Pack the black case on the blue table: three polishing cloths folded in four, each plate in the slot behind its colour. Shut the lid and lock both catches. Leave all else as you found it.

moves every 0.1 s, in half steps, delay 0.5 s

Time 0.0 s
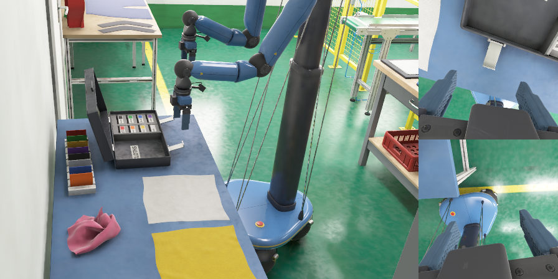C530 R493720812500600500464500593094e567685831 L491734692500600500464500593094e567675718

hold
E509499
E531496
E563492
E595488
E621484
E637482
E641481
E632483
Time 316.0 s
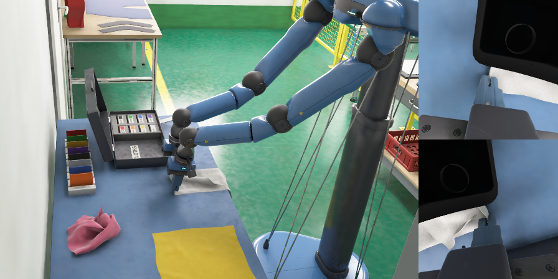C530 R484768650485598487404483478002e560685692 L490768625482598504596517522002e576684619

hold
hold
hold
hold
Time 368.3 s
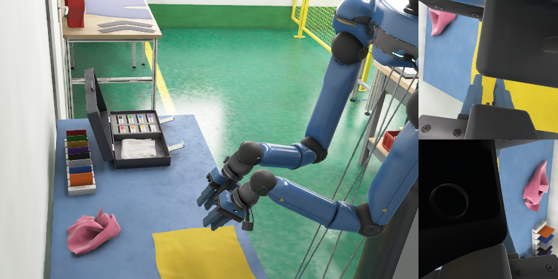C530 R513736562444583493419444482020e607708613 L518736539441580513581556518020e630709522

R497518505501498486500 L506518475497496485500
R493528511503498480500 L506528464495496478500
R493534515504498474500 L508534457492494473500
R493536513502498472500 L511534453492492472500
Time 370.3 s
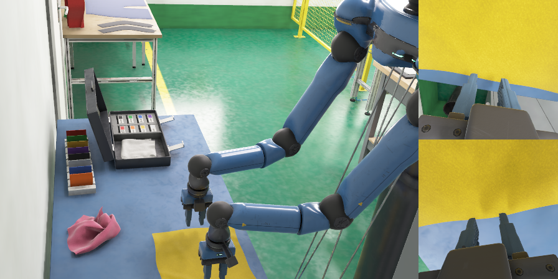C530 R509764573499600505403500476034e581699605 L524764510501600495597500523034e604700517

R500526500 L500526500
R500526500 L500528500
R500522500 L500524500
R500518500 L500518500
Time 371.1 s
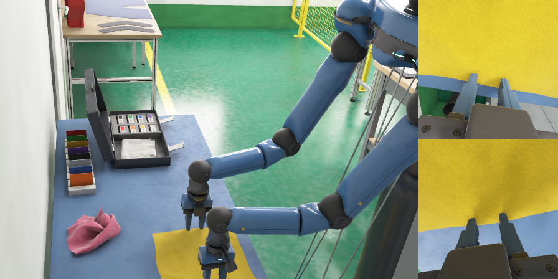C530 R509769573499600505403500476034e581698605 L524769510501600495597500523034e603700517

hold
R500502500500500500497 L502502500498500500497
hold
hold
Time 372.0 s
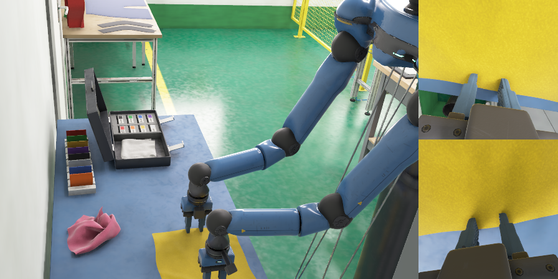C530 R509771573498600505403500476032e581698605 L524771510501600495597500524034e603700517

L500504500500500500497
R500502500500500500497
L500504500500500500497
R500502500500500500497
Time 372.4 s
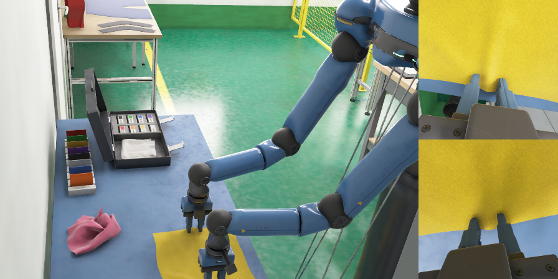C530 R509771573498600505403500476028e581698605 L525771510501600495597500524025e603700517

L500504500500500500497
R500502500502500500497
L500504500500500500497
R498502500500500500497
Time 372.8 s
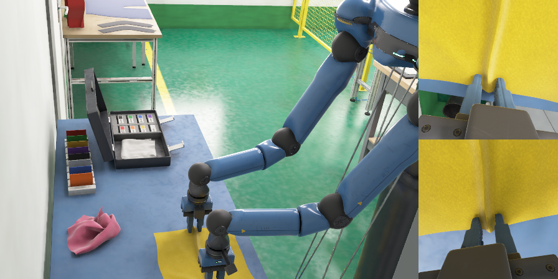C530 R509771573498600505403500476023e581698605 L524771510501600495597500524019e603700517

L502502498500500498497
R500502500500500500497
L500504500498500500497
R500502500500500500497
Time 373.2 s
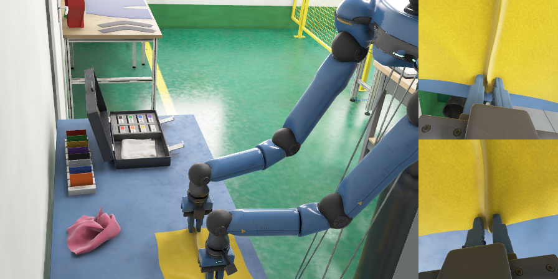C530 R509771573498600505403500476017e581698605 L524771510501600495597501523014e603700517

L500504500500500500497
R500502502500500500497
hold
hold
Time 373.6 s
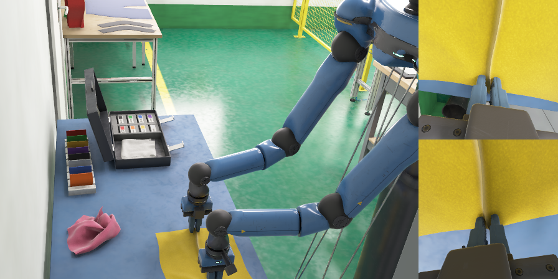C530 R509771573498600505403500476011e581698605 L524771510501600495597500523006e603700517

hold
L502504500500500500508
R500502500500500498508
hold
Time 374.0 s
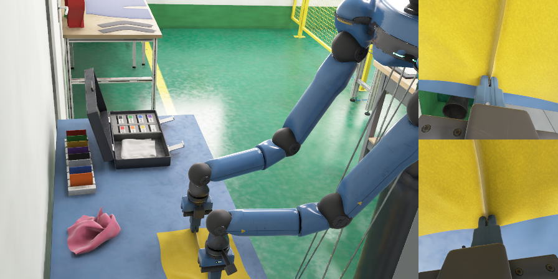C530 R509771573498600505403499476002e581698605 L524771510501600495597500524002e603700517

hold
hold
hold
hold
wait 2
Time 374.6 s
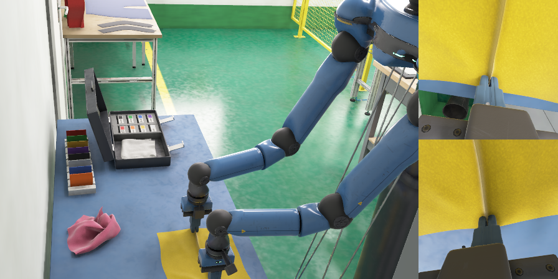C530 R509771573499600505403500476002e580698605 L524771510501600495597500524002e603700517

R500502500502500500505 L500504500500500498505
R500500500 L500500500500500500500
R500488500499500504500 L502488500499500504500
R500470500497500505500 L500472500501500506500
R500452500494500509500 L502454500500500508500
R502442500493500511500 L502440500499500512500
R502438500493500511500 L502438500501500513500
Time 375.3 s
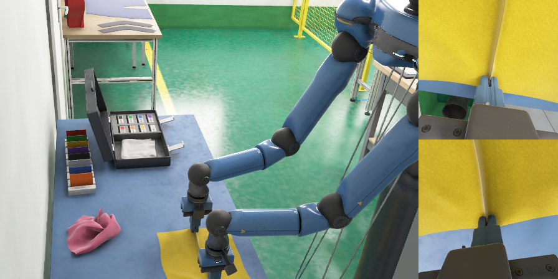C530 R509771573499600505403500476002e580698605 L524771510501600495597500524002e602700517

R502438500493500511500 L500438500501500513500
R504442501493502511500 L498440498501504513500
R508444500493504513500 L497444495501506515500
R519450498493510513500 L497450493501510515500
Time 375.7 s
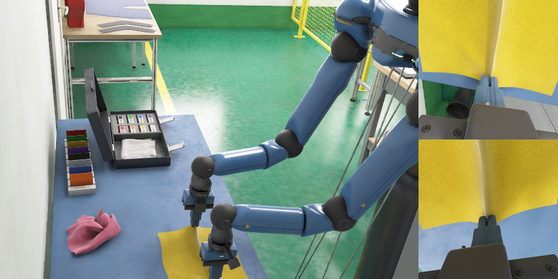C530 R509763573493600502403494476002e584700606 L524763510495600495597506524002e606702517

R530454497493514515500 L496452491500516516500
R534454495494516517500 L496454491500518516500
R534454495494516515500 L496456491502518517500
R532456495494516515500 L496456491502518517500
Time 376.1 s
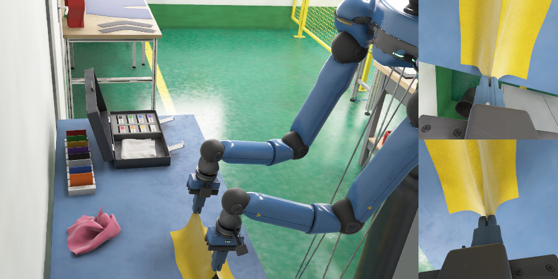C530 R510750573484599497404484478002e590703609 L524750510485599496596516522002e612704517

R533460491496514516500 L496458489502518517500
R537474480497512512500 L504472481501516513500
R542488469499512506500 L513488468501512506500
R543496463499510504500 L519496461501510504500
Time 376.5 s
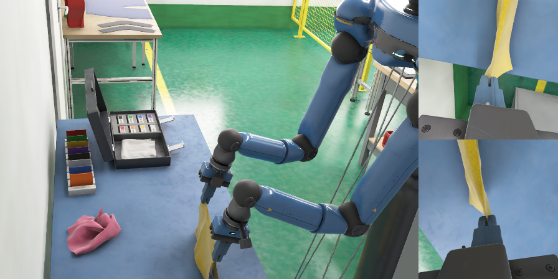C530 R516739572472596494405471490002e598706612 L523739508472596500595528511002e616705517

R542500458500510502500 L522500460501510504500
R542502458502510502500 L523500460500508502500
R544500459502510502500 L522498460500508502500
R544500459500510502500 L522500460499510504500
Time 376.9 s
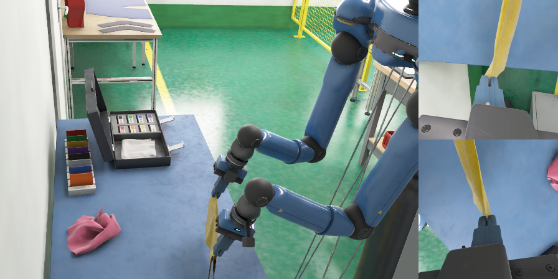C530 R526731568462592495408462502002e607709614 L524731503462592506592538498002e620707514

R542498458500508502500 L523500460499510504500
R545498457500508502500 L523500460500510502500
R545500457500510502500 L522498460500510502500
R542500458502510502500 L522498460502508502500
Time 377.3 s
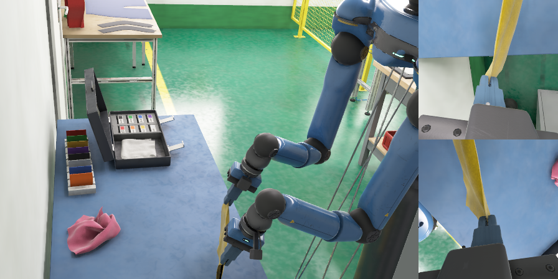C530 R534731560459591499409459508002e610709613 L529731495461592508591540493002e622707513

R543500456502510502500 L521500462502508502500
R543498456499510504500 L523500462499510504500
R542498458500508502500 L523498462499510504500
R537498465500506502500 L519498470500508502500
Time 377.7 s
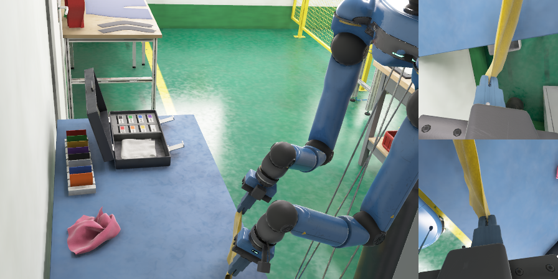C530 R544731550457590502411458514002e611709610 L534731486459591512589542485002e625708511

R526500475500506502500 L513500478500506500500
R513500487 L505500489
L501500496500500500500
hold
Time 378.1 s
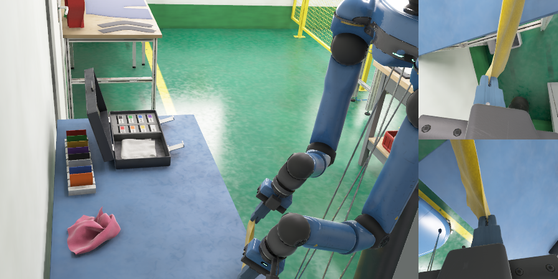C530 R553731541455589505413455521002e612708605 L539731477458589515587545479002e627708508

hold
hold
hold
hold
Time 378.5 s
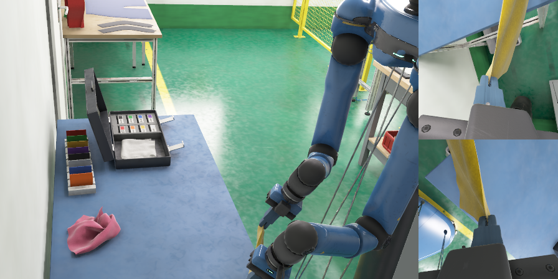C530 R558731536454589507414454524002e613707601 L541731473458589517586545476002e627707506

hold
L500498500
hold
hold
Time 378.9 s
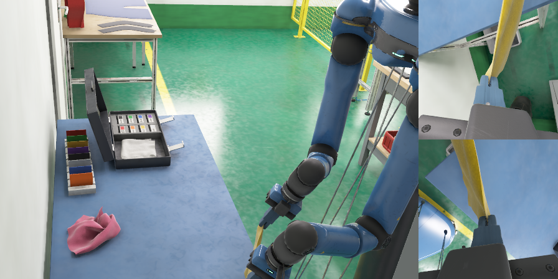C530 R558731536455589507414454524002e613707601 L541731473458589517586545476002e627708506

hold
hold
hold
hold
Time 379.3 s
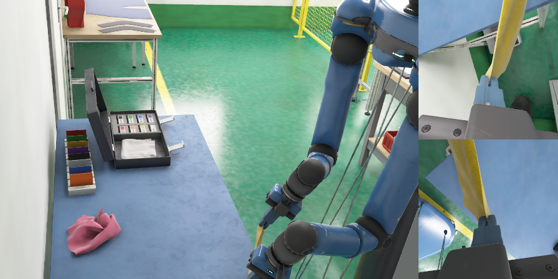C530 R558731536455589507414454524002e613707601 L541731473458589517586545477002e627708506

hold
hold
hold
hold
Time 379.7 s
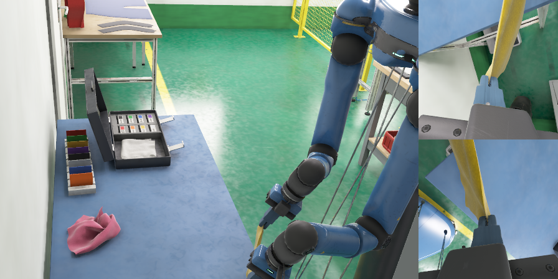C530 R558731536455589507414454524002e613707601 L541731473458589517586545477002e627707506

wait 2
B500499498
B499494489
B498486474
L501498504 B497478458
B496472445
L499496510 B495468438
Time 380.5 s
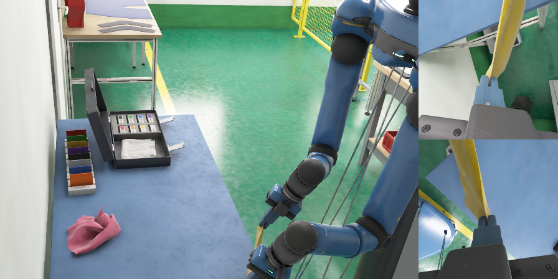C530 R558731536455589507414454524002e613707601 L541731473458589517586545477002e627707506

B495468437
B495471442
B496476452
B497483466
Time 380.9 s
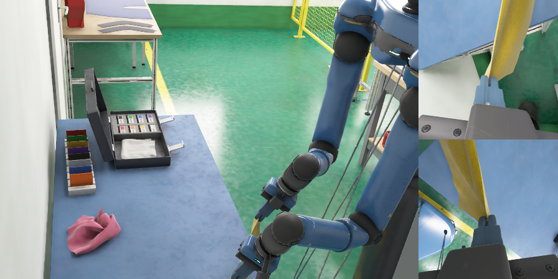C530 R555731548455589511416454530002e614707610 L533731487459589521584546470002e621708514

B499492483
B503501489
B509507480
B516512464
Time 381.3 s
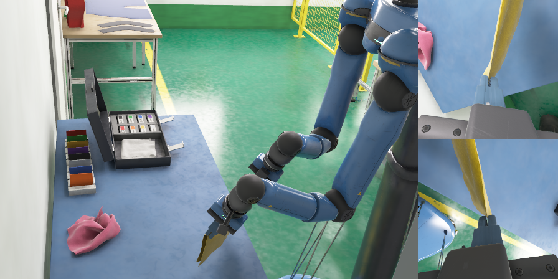C530 R551731583458589518423455546002e621707631 L518731527464589527577545454002e609707536

B523515450
B528518441
B529519438
B527518440
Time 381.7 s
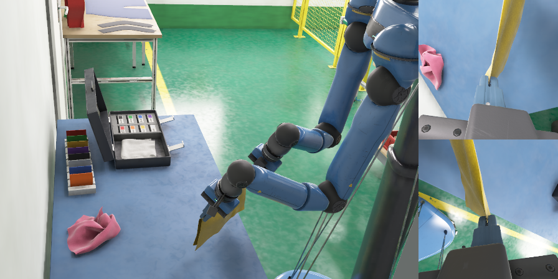C530 R551731595459589521427454551002e624707638 L514730541466589529573545449002e606708543

B523515447
B517512460
B510507476
hold
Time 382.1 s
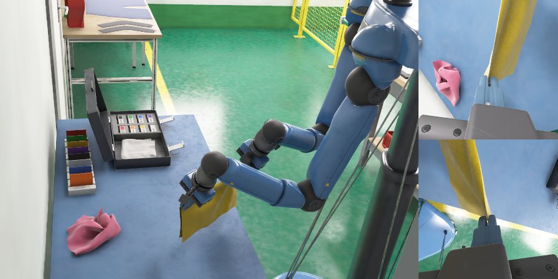C530 R541731604463589527435454561002e619707636 L497731556470589535565545439002e588708546

hold
hold
hold
hold
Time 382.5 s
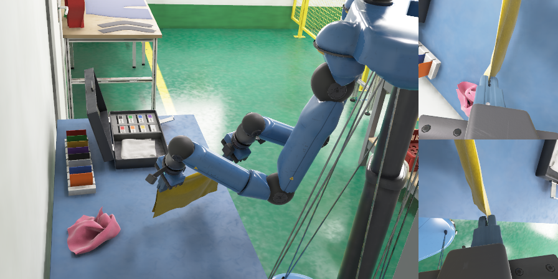C530 R531731617468589533445455570002e614707636 L479731577477589539555545429002e568707552

hold
hold
hold
hold
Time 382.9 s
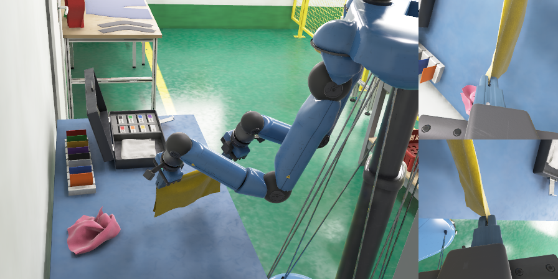C530 R531731618468589533447454571002e614707636 L479731579477589539554545429002e567708553

hold
hold
hold
hold
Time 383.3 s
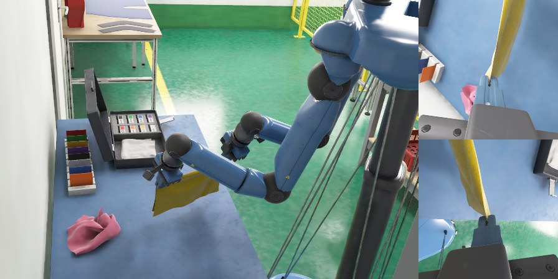C530 R530731618468589533447454571002e614707636 L479731579477589539554545429002e567708552

hold
hold
hold
hold
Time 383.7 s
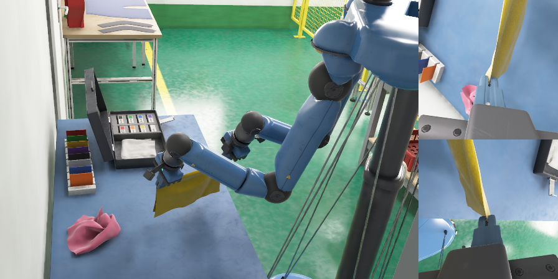C530 R531731618468589533447454571002e614707636 L479731579477589539554545429002e567708552

hold
R503510505499502498500 L501510506
R507524510497502497500 L502524514497502499500
R511532515497504497500 L505532524497504497500
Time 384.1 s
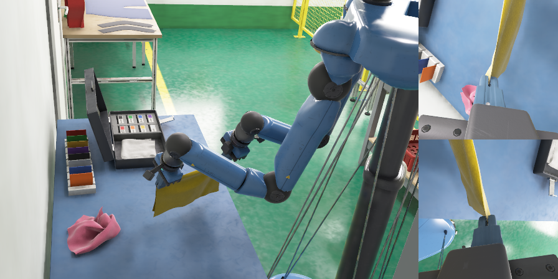C530 R531731618468589533447454571002e614707636 L479731579477589539554545429002e567708552

R515534522496506495500 L506534532496506495500
R518528529494508496500 L506526541494508496500
R519518531494508496500 L507516549494510496500
R520512535494510496500 L509512553495510498500
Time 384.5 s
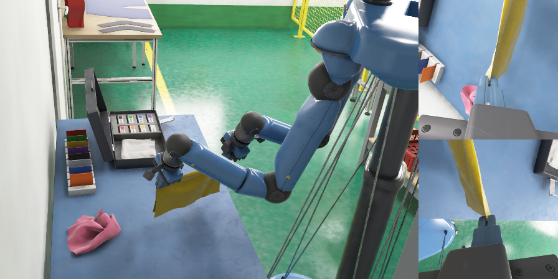C530 R531732618469589533447455572002e614707637 L479732579477589539554545429002e567708553

R520510535496510495500 L508510551495510498500
R520512533496510495500 L507510552494510496500
R517512532494510496500 L504512551494510496500
R515514533494512496500 L504514551495510498500
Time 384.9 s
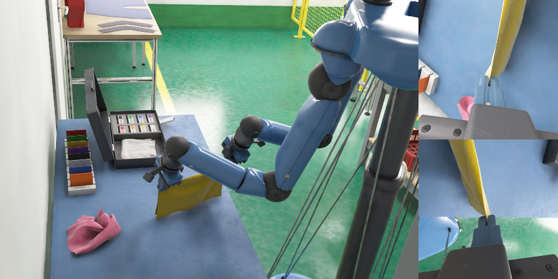C530 R534739624473591531449460576002e619709641 L480739588482591536551540424002e566707555

R512514532496512495500 L504514551495510498500
R513514529496510495500 L502514552493510499500
R513516529496510495500 L501516550493510499500
R509520529496510495500 L500518548494508501500
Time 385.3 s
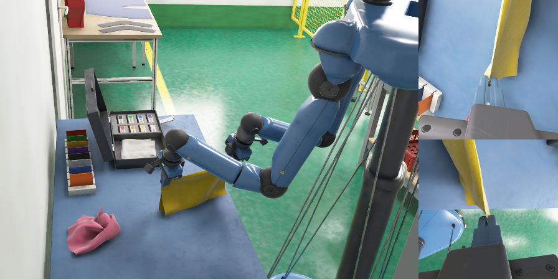C530 R538742630478593529453464581002e622709643 L482742598486593534546536419002e565707558

R506526528497510497500 L498524547496508500500
R506528528497510497500 L497526546496508500500
R504528527495510498500 L496528544496508500500
R504528527494510496500 L496528544496510500500
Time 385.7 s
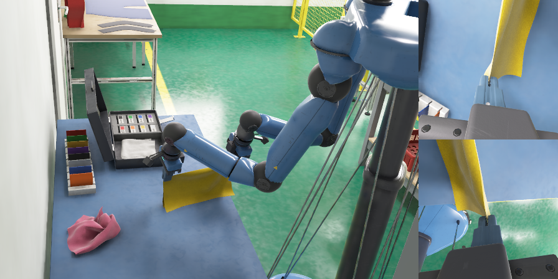C530 R541745637483595526459469586002e625710646 L482745610491595530540531414002e561705563

R504528527496508495500 L497528546494510501500
R501528526497508497500 L496528544494508501500
R499530527497508497500 L493530543496506500500
R500532529497508497500 L493530543496506500500
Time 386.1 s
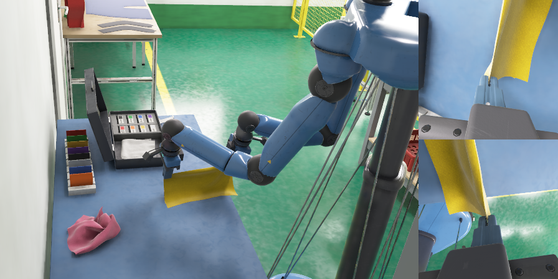C530 R543751644488596524465473590002e626710647 L482750621493596526535527410002e557703569

R498532529497506499500 L493530543496506500500
R497532528497506499500 L493532543496506502500
R497530528495506498500 L493530541496506502500
R498526523497506497500 L495524533496504502500
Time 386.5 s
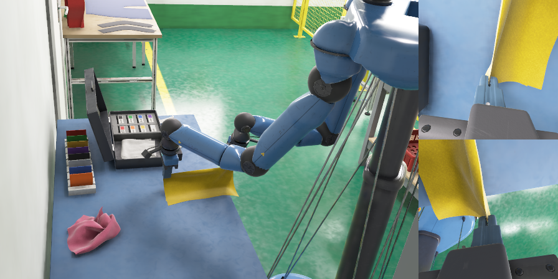C530 R543757650492597521471477593002e627710648 L481757631495597522528522407002e552699575

R499518516497504499500 L498518523498502501500
R500508509 L499508512
L499500503
hold
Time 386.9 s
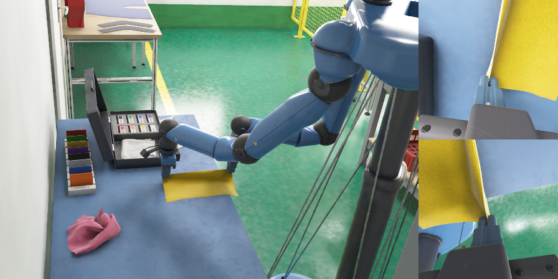C530 R543765656495598519476480595002e626710649 L480765640496598519524519405002e546693583

hold
hold
hold
hold
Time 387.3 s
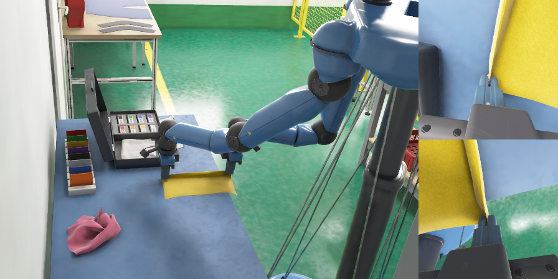C530 R542769660496599517478483596002e625710649 L479769646496598517522517404002e542687589

R500500500500500500520 L500502500500502500520
R500502500
hold
hold
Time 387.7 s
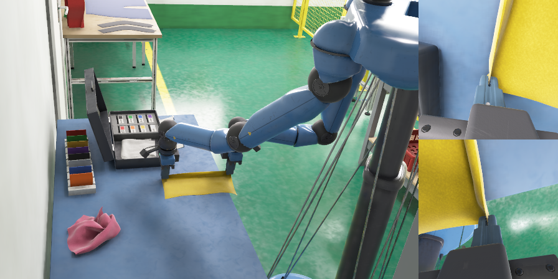C530 R542769660496599517478483596002e625710649 L479769646496598517522518404002e542687589

R501500502 L501502502
R501502502
L499500503
R499500503 L499500503
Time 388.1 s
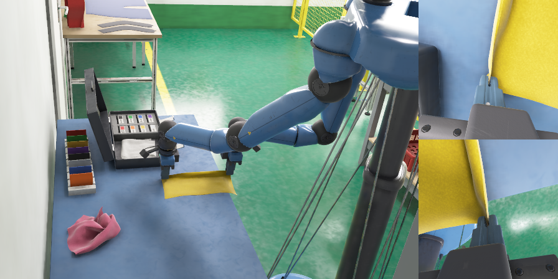C530 R542769660496599517478483596012e625710649 L479769646496598517521518404002e541687589

R498502510 L498502510
R497502517 L495502518
R495500522504500500500 L495500522503500501500
R495496522507500501500 L495496522507498501500
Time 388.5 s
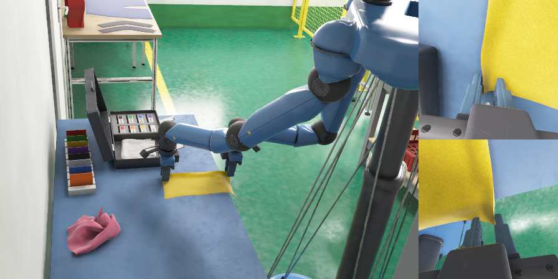C530 R542770660496599517478483596022e625710649 L479770646496598517521517404022e541686589

R496484515508500503500 L498482514507500501500
R498466505 L501466506505500502500
R501452497504500500500 L501452497505500502500
R504446494505500502500 L503446492505500502500
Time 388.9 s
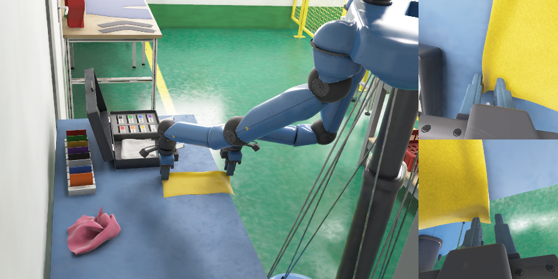C530 R542770663496598517478482596022e624710650 L478770649496598518521518404022e539683592

R505458491508496503500 L510458484507496501500
R505472491510492502500 L520474476509492500500
R506472489511488504500 L528476465512488501500
R507468486514484507500 L536468459516486501500
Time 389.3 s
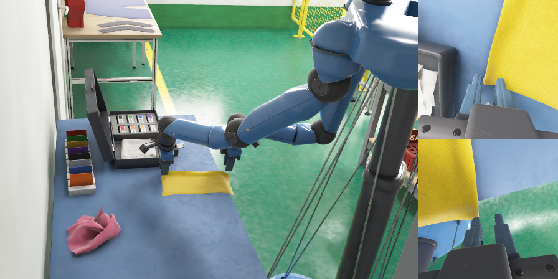C530 R541765666495598522478478595022e624710650 L478765652495597522521523405022e540685591

R508466483515482508500 L542464456518484501500
R508466483515482508500 L541466455517484503500
R505472487515482508500 L537472461517484503500
R499478489515482508500 L536480468517484503500
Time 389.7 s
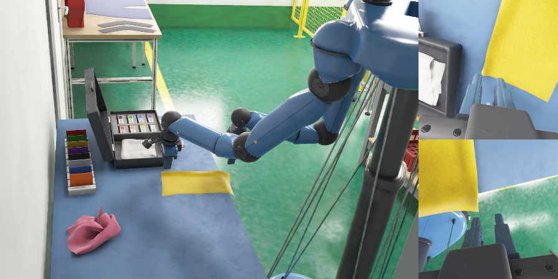C530 R542756664492596528475471592022e626710649 L481756647493596528525529408022e547693584

R496490495515482508500 L531492477516484506500
R492498502516482510500 L526500484517484508500
R490502502516484510500 L525502486517484508500
R489502501514484511500 L525502488515484508500
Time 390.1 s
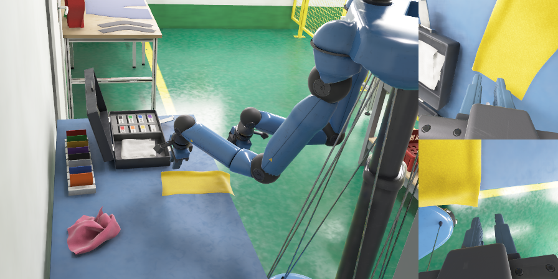C530 R543749660481591536465459584022e631710649 L489748638486591539535541416022e561703571

R491502500514482511500 L526502490515484508500
R491502500514482511500 L526502490516484510500
R491502500514484511500 L526504490516484510500
R490502498514484511500 L524502491516486510500
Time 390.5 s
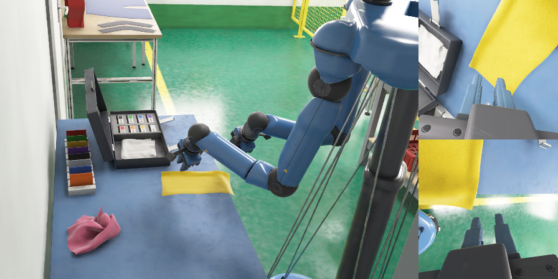C530 R542747660470585544457447573022e637710649 L496747633477585548542553427022e574708562

R489502496513482514500 L523502494514486511500
R489500496513482514500 L525502493514484511500
R491500495513482514500 L525502493512484512500
R491502495511482515500 L523502494513484514500
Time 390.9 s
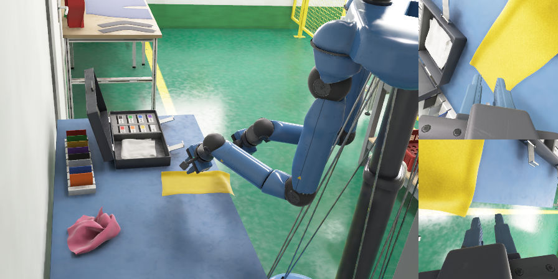C530 R540747660457577548453436561022e642710651 L502747630465577554547564439022e586710554

R491502495510482513500 L522502496513484514500
R492502493510482513500 L524502495513484514500
R492502493509484515500 L522502496513484514500
R492502493510484517500 L523502498511486515500
